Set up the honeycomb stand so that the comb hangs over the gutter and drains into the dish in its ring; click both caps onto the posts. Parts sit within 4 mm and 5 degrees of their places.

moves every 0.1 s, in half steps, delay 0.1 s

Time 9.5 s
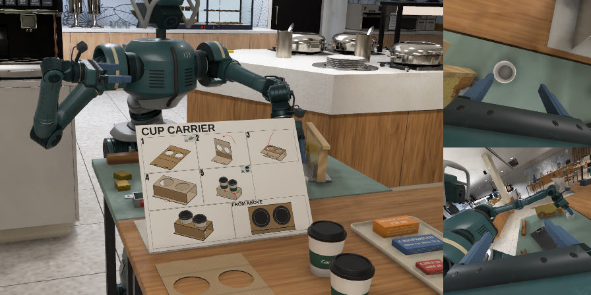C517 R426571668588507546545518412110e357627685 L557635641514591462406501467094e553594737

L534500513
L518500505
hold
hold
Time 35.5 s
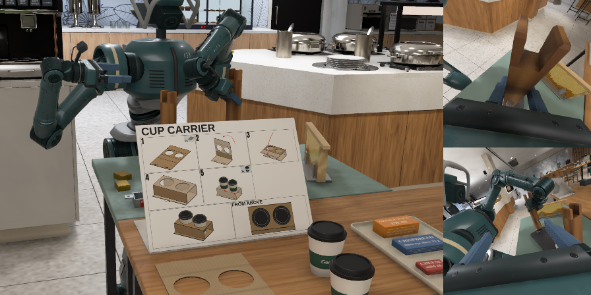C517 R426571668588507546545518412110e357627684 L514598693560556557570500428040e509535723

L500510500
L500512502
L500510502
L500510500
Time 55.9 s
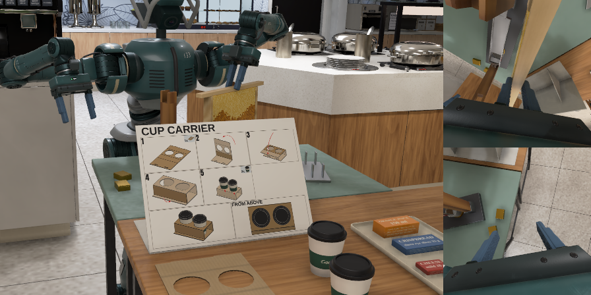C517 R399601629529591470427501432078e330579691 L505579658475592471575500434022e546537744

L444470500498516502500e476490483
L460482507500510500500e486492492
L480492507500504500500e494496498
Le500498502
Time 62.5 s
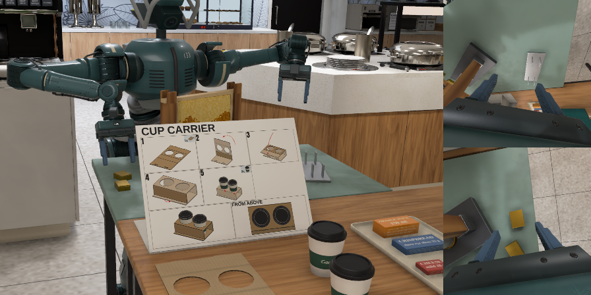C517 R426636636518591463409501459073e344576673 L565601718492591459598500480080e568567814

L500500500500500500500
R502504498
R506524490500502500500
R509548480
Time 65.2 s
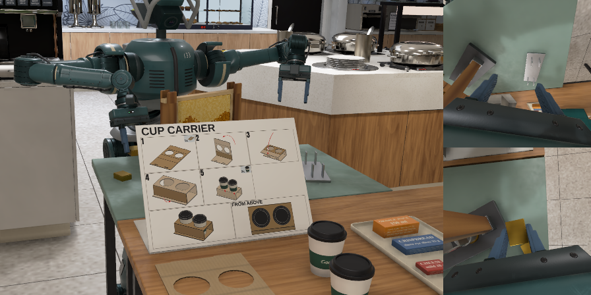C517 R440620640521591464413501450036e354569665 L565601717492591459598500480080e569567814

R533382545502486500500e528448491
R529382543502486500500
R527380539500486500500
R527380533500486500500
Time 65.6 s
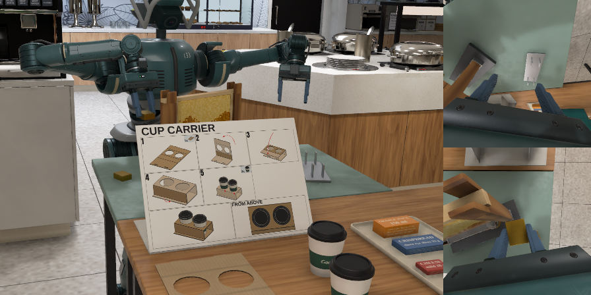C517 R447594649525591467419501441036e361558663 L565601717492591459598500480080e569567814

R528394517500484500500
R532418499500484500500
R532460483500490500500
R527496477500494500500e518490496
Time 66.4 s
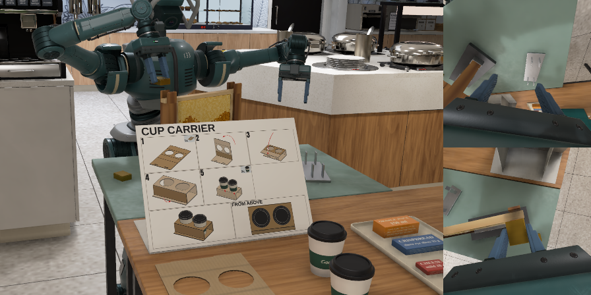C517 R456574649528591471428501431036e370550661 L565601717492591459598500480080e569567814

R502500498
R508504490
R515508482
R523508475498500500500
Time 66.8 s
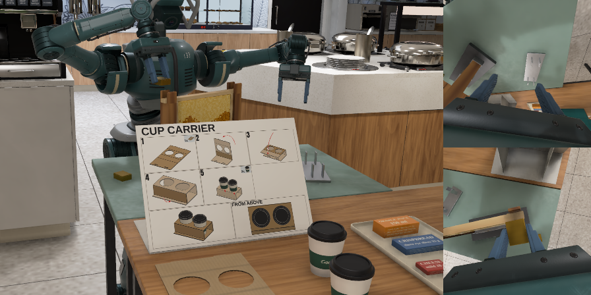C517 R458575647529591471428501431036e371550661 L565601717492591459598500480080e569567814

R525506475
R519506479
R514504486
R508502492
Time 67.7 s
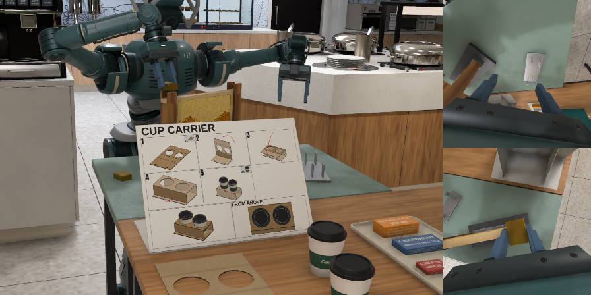C517 R462577642529591470428501431036e375551659 L565601717492591459598500480080e569567814

R500506500
R500508500
R500508500
R500508500
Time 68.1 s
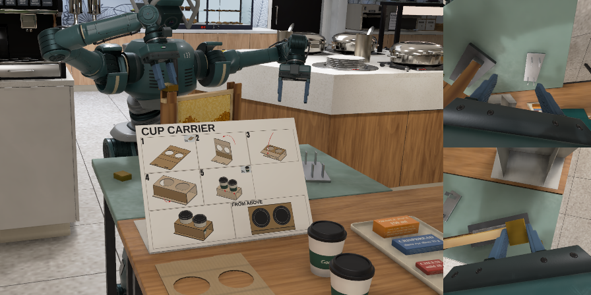C517 R462578642529591470428501431036e375551659 L565601717492591459598500480080e569567814

R500506500
hold
hold
hold
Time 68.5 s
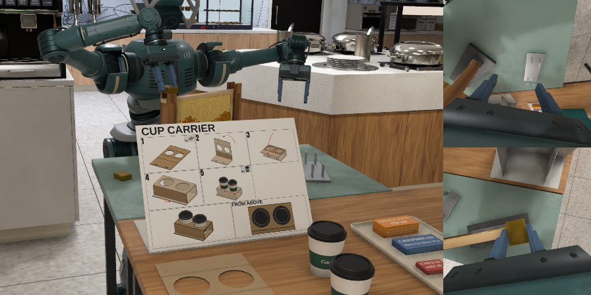C517 R462579642529591470427501431036e375552659 L565601717492591459598500480080e569567814

R500502500
R500506500
R500510500
R500510500
R500510500
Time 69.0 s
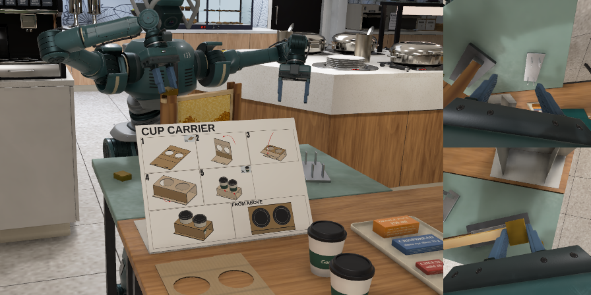C517 R462582642529591470428501431036e375553659 L565601717492591459598500480080e569567814

R498510500
R498512500
R500516500 L500500500
R500522500
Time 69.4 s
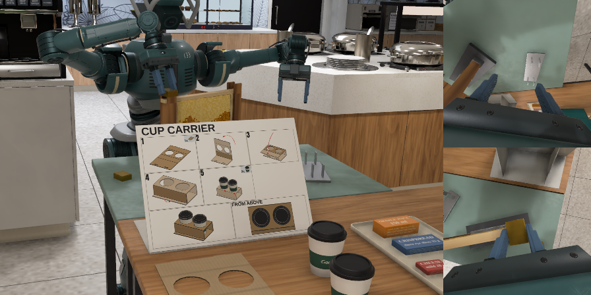C517 R462582642530590469427501431036e374553659 L565601718492591459598500480080e569567814

R500524500
hold
hold
R498512500
R498506502504500504525
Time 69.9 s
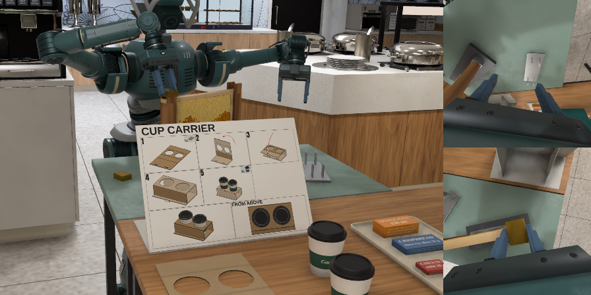C517 R462582642530590469427501431036e374553659 L565601718492591459598500480080e569567814

R500502502
R500500500
R500496500
hold
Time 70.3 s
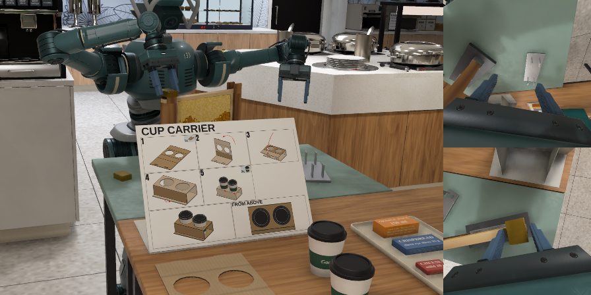C517 R462582642529591470427501431061e374553658 L565601718492591459598500480080e569567814

R500498500
hold
hold
R492476508
R480456517
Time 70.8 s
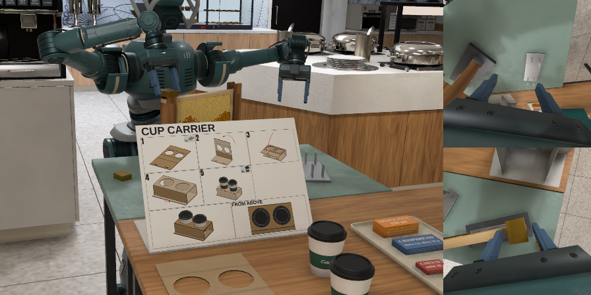C517 R462580643529591471427501431061e374552659 L565601717492591459598500480080e569567814

R461470525502500502500
R445504528506500506512
R437546522508500508500e444522516
R436582518508498508500
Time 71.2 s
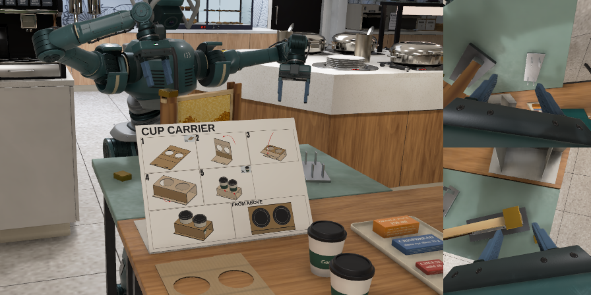C517 R453578648527593473427501431068e366554662 L565601718492591459598500480080e569567814

R438596516506498506500
R440600514506498506500
R442600514506500506500
R444600512506500506500
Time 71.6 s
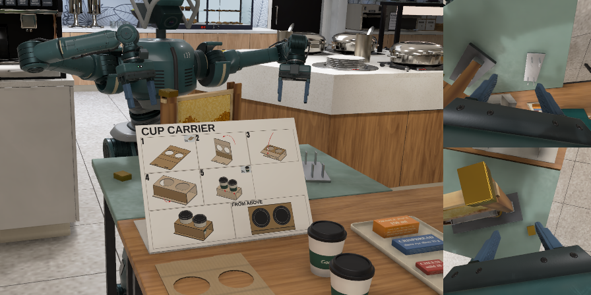C517 R438602652522595478428501431073e352565667 L565601718492591459598500480080e569567814

R444602512506498506500
R448600511506498506500
R454592509506500506500
R464580507504500506500
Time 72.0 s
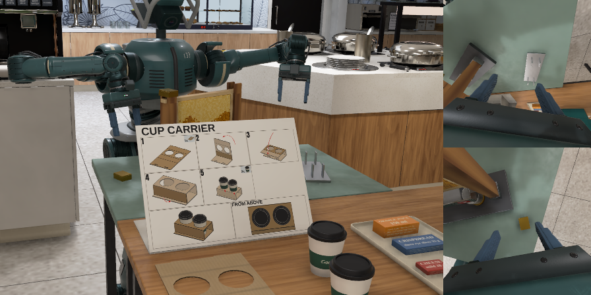C517 R428622654519597483429501430073e343574674 L565601718492591459598500480080e569567814

R476564503504500504500
R488548500502498504500
R494526500
hold
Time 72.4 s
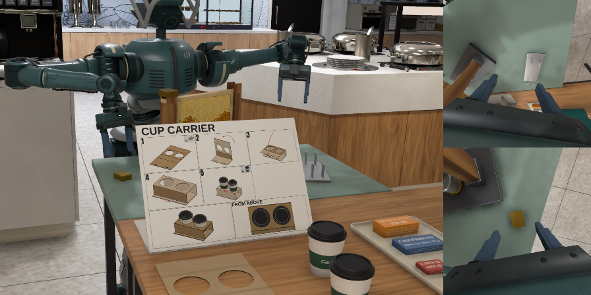C517 R423635654516598485429500429073e341577676 L565601718492591459598500480080e569567814

hold
hold
R506526496502502500500
R510552492
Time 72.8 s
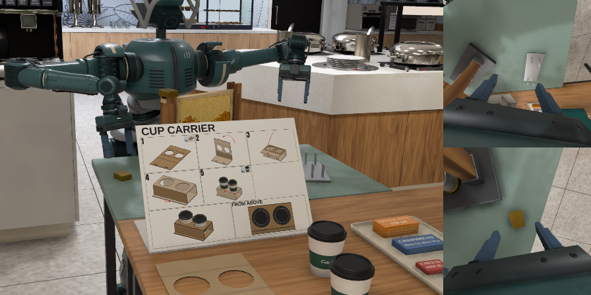C517 R424639654515598486429501430073e341577675 L565601718492591459598500480080e569567814

R510564490500500500500e515504482
R510560490498500500482e517504482
R508548492e514506486
R506534496e508504490
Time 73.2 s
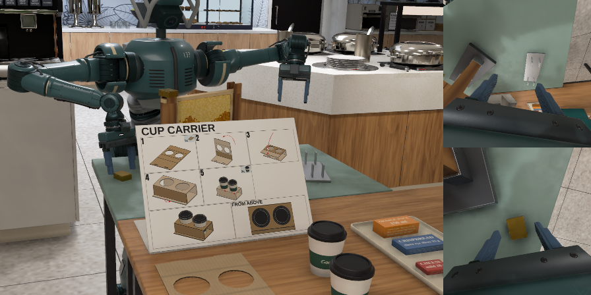C517 R426650652515598485429500430063e345579671 L565602718492591459598500480080e569567814

R502516498
hold
R500500500
R500500500500500500468
hold
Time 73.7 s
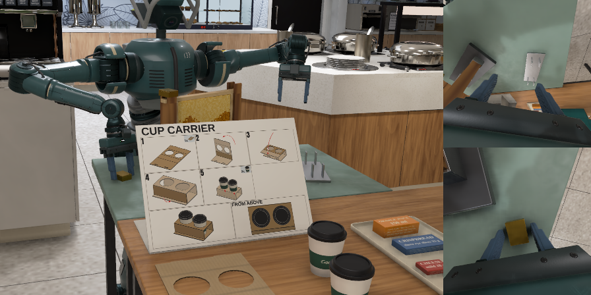C517 R426652652515598485429500430054e346579671 L565601718492591459598500480080e569567814

hold
hold
hold
hold
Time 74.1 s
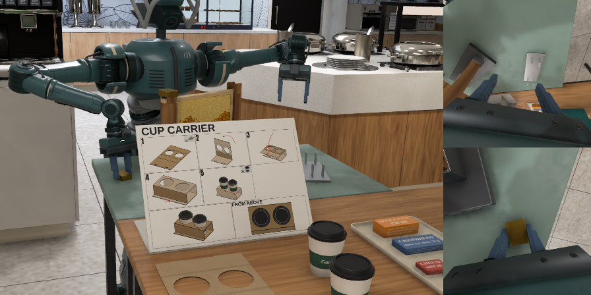C517 R426652652515598485429500430037e346579671 L565601718492591459598500480080e569567814

hold
hold
R502480500
R504456502
R516424510
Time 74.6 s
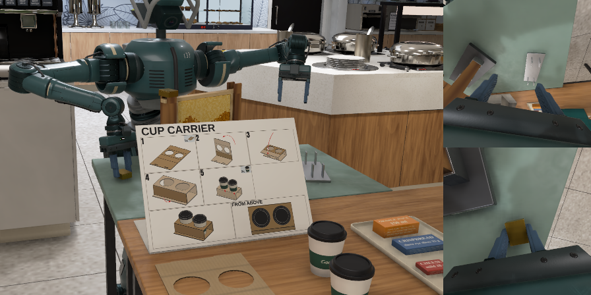C517 R426647652515598485429500430036e345578671 L565601718492591459598500480080e569567814

R526400517
R537392523
R543394527502500500500
R551398531e547452469
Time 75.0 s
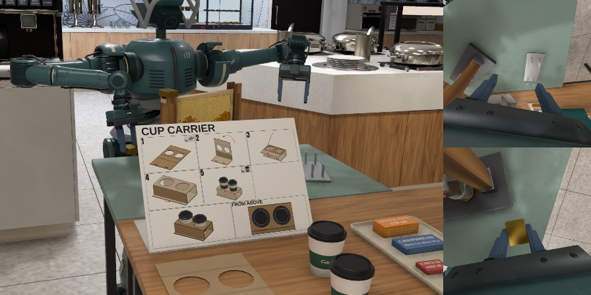C517 R434625656515598485428500430036e350572667 L565601718492591459598500480080e569567814

R555402534
R557404538
R561408540
R565412542
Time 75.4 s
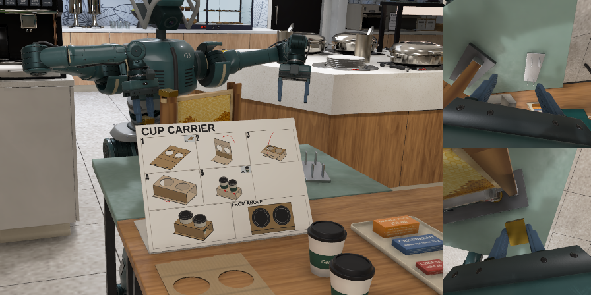C517 R446604665515598485428501430036e364560661 L565601718492591459598500480080e569567814

R569416544500502500500
R573422548e586430496
R575428550
R579432552
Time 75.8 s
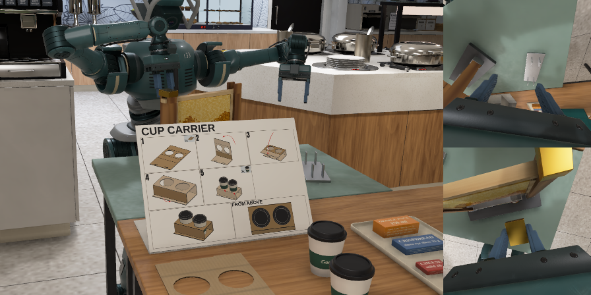C517 R462586675515598485428500431036e384545659 L565601718492591459598500480080e569567814

R584438554
R588448556
R594456555
R598468555
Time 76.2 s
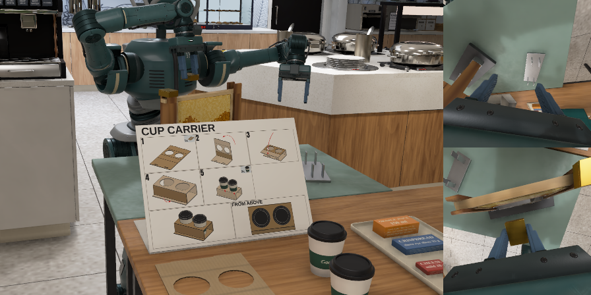C517 R481574687514598485428500431036e407535664 L565601718492591459598500480080e569567814

R598480553500502498500
R587496546
R575508534500500498500
R557516518
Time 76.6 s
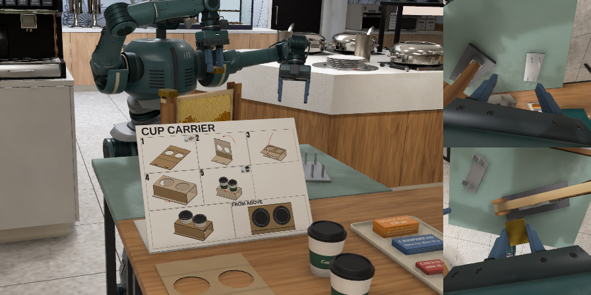C517 R502573698515598485427500431036e426532672 L565601718492591459598500480080e569567814

R540518505
R520512499
hold
hold
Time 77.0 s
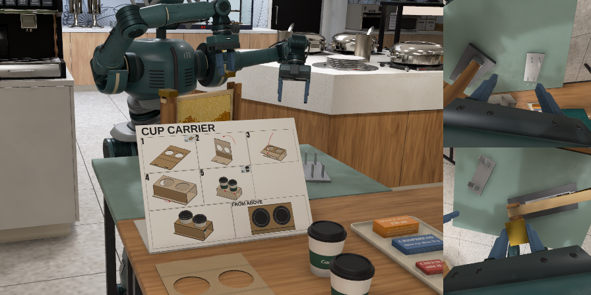C517 R506575698515598485427501431036e431533674 L565601718492591459598500480080e569567814

hold
R508502490e502496504
R517506482498502500500
R523508475
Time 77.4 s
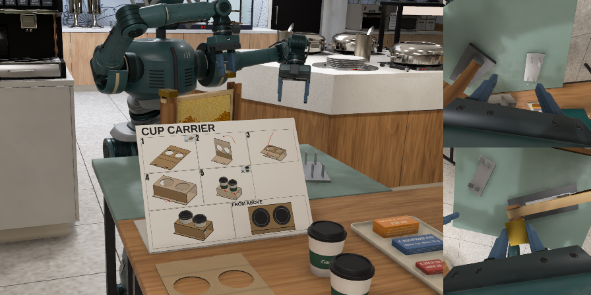C517 R508576696515598485427501432036e432533674 L565601718492591459598500480080e569567814

R525506475
R519506479
R514506486
R508502492
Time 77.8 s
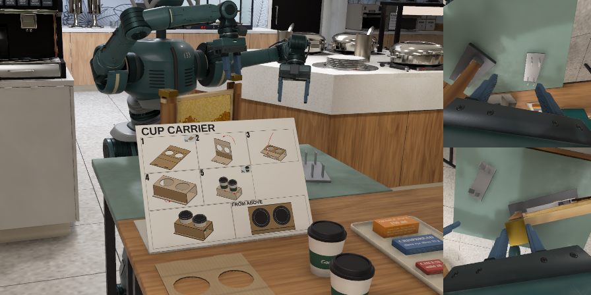C517 R512577691515598484427500432036e434535675 L565601718492591459598500480080e569567814

R502500498
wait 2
R500502500
R500504500
R498506500
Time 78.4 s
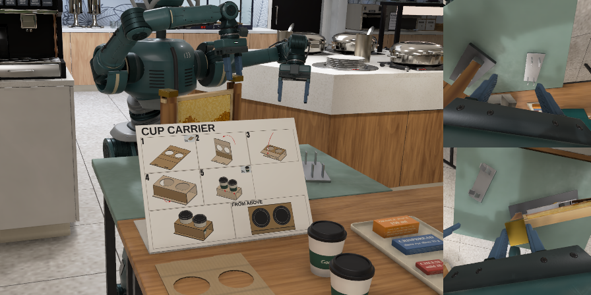C517 R513578691515598484427500432036e434535674 L565601718492591459598500480080e569567814

R498508500
R500508500
R500508500
R500506500
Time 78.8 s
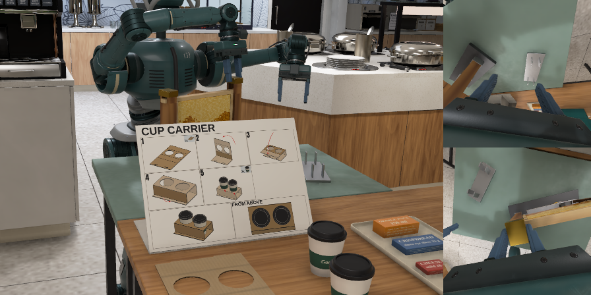C517 R512579691515598484427500432036e434536674 L565601718492591459598500480080e569567814

R500502500500500502500
hold
hold
R500500500
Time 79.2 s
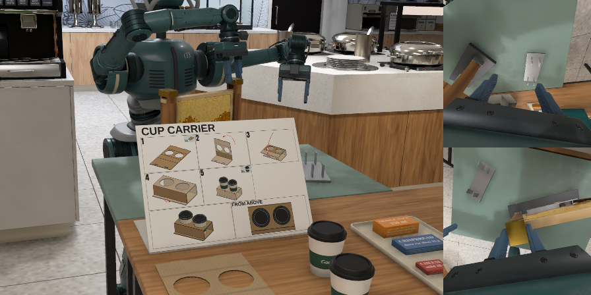C517 R512580691514598484427500432036e435536674 L565601718492591459598500480080e569567814

R500504500
R500510500
R500512500
R500510500
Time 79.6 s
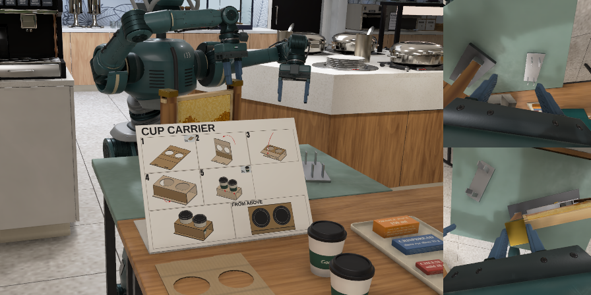C517 R513582691514598484427500432036e435536674 L565601718492591459598500480080e569567814

R500510500
R500510500
R498516500
R500520500
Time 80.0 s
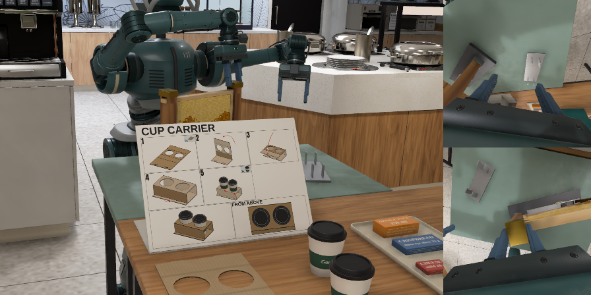C517 R512582691515598484427500432036e435537673 L565601718492591459598500480080e569567814

R500524500
R500524500
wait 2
R498514500
R498506500502498502525
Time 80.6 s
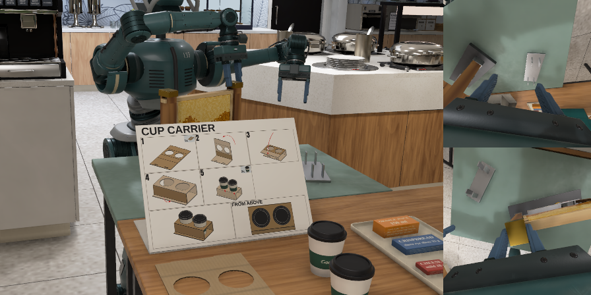C517 R513583691516597484427500432036e434537673 L565601718492591459598500480080e569567814

R498502500
R500496500500500502500
hold
R500496502
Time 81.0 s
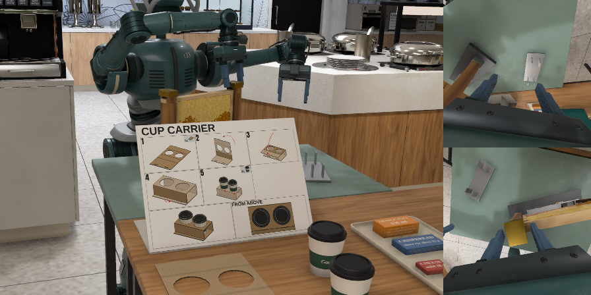C517 R512583691515598484427500431061e435537673 L565601718492591459598500480080e569567814

R500498500
hold
hold
R496478504
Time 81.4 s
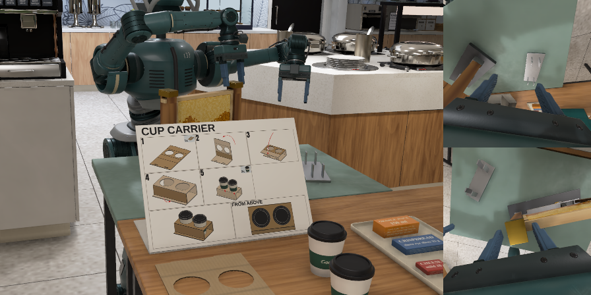C517 R512582691514598484427500432061e435537673 L565601718492591459598500480080e569567814

R494454508
R490432510
R488418512500500500529
R488418512
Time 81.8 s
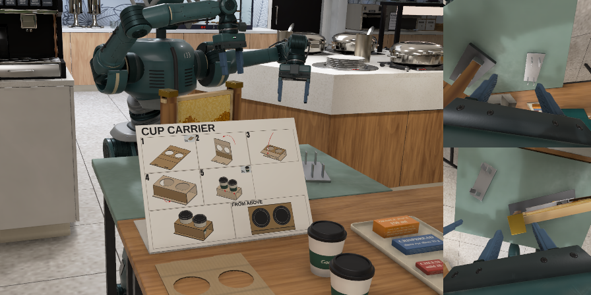C517 R510569693515598484427500432067e434531677 L565601718492591459598500480080e569567814

R490430512
R492446510
R494460506
R496480504
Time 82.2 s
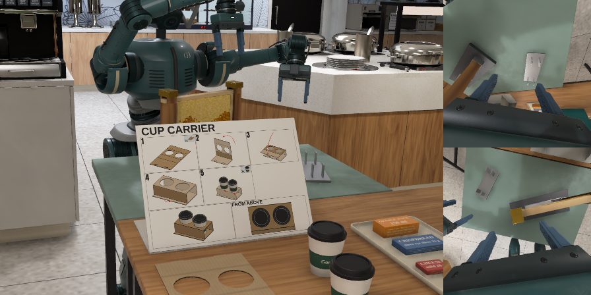C517 R509556695515598484427500432090e433527682 L565601718492591459598500480080e569567814

R500494500
hold
hold
hold
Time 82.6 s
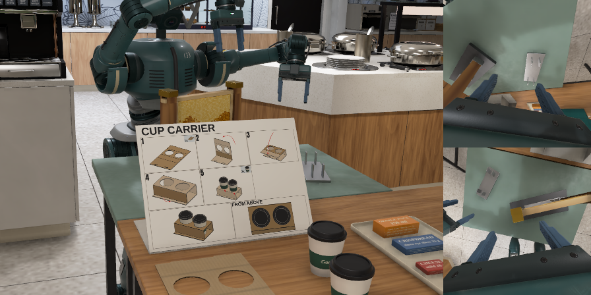C517 R509555695515598484427500432090e433526682 L565601718492591459598500480080e569567814

hold
hold
hold
hold
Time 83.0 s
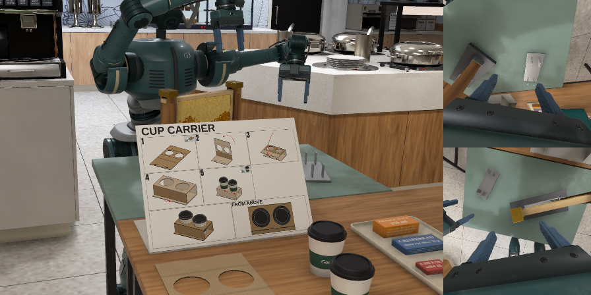C517 R509555695515598484427500432090e433526682 L565601718492591459598500480080e569567814

hold
hold
hold
hold
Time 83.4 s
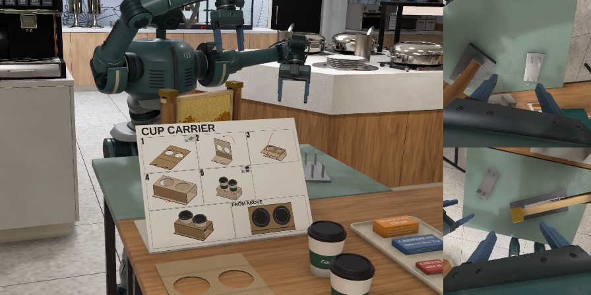C517 R509555695515598484427500432090e433526682 L565601718492591459598500480080e569567814

done
